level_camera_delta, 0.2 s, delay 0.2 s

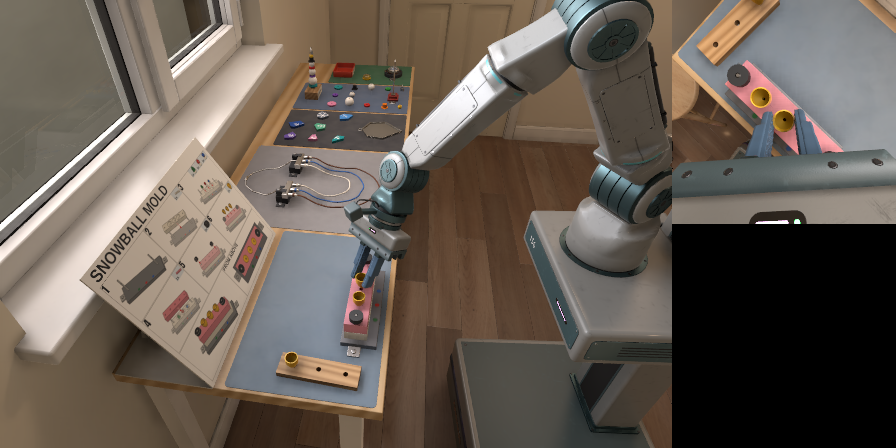R 35 650 608, -33 90 -27, -62 1 78, 23. Base. Camera 740, -2 64 76, 100 3 0

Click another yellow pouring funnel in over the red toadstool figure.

R500503500500500500487 B500500500
